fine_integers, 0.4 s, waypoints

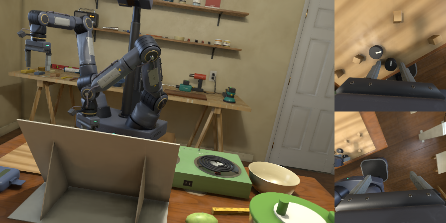R 322 -319 311, 0 0 -100, 1 -100 0, 110. L 361 20 30, -1 0 -100, -37 -93 0, 53. Base. Camera 1312 705 502, -92 -31 -25, -35 93 14
32178,-31906,31090,-31391,-135,7,11000,36058,2029,3001,30838,-5898,-86,5325,0,0,0

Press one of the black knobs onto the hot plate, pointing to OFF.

32190,-31835,31058,-31415,7,15,11000,36033,2035,2563,30833,-5900,-66,1325,24,-16,2
